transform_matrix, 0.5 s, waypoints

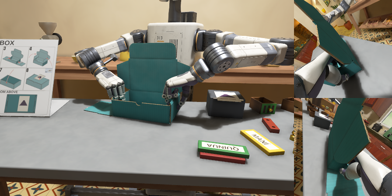R 542 -12 28, -13 24 -96, 31 93 19, 0, tips 13 41 123, 17 51 126, 6 45 63, -10 43 56, -22 42 50. L 516 199 47, 2 -17 -99, -13 98 -17, 15, tips 16 -27 125, 15 -63 124, 6 -50 70, -10 -43 56, -22 -42 51. Base. Camera 1151 444 287, -83 -46 -31, -49 87 1
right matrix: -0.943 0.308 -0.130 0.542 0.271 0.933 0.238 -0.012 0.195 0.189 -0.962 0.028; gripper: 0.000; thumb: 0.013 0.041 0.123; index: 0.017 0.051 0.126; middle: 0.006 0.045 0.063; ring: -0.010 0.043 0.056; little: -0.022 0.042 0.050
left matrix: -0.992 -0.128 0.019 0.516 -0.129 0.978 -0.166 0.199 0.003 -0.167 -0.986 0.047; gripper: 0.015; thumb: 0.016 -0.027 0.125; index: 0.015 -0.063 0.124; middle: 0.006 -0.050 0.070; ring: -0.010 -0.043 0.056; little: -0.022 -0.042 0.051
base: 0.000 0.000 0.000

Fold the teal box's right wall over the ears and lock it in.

right matrix: -0.942 0.306 -0.137 0.542 0.269 0.934 0.235 -0.012 0.200 0.185 -0.962 0.023; thumb: 0.022 0.067 0.111; index: 0.022 0.027 0.114; little: -0.022 0.042 0.051
left matrix: -0.992 -0.123 0.022 0.514 -0.125 0.978 -0.167 0.202 -0.001 -0.168 -0.986 0.045; gripper: 0.000; thumb: 0.017 -0.041 0.121; index: 0.016 -0.060 0.123; middle: 0.006 -0.049 0.068; little: -0.021 -0.041 0.052
